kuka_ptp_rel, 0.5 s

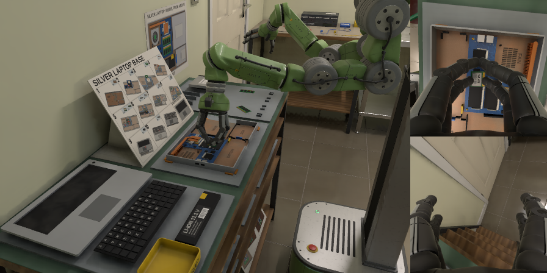R joints 23 -12 63 75 133 101 -73, 563 -475 959, 50 -50 -71, -86 -36 -35, 126, tips 18 -74 147, 18 74 147, -18 74 147, -18 -74 147. L joints 16 -9 84 32 116 127 -62, 506 406 864, -3 33 -94, 100 7 -1, 0, tips 18 6 146, 18 -5 146, -18 -16 147, -18 13 148. Torso joints 641. Base. Camera 183 1308 1392, 31 -82 -47, -94 -35 -1

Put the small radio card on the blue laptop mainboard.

L: PTP_REL {A1 4.44, A2 2.08, A3 -2.98, A4 0.11, A5 3.92, A6 -4.54, A7 -3.49}
